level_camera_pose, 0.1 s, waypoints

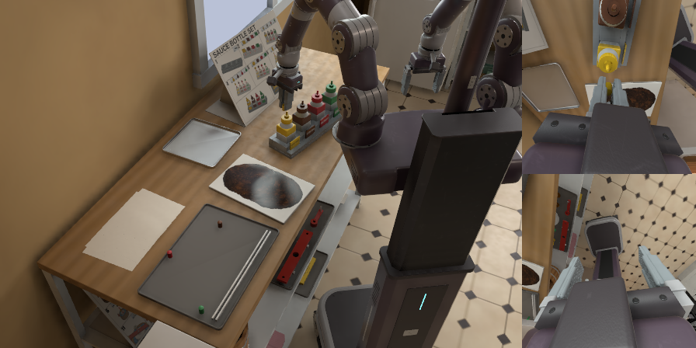R 516 903 1376, 0 100 0, 99 0 12, 94. L 86 974 1388, -1 100 -2, 69 -1 -73, 12. Base. Camera 1165, 0 68 73, 100 0 0
R629726594500600500599500512094 L522744597499600498569499427012 B500500500

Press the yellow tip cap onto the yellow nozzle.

L524746601500600498568499427000
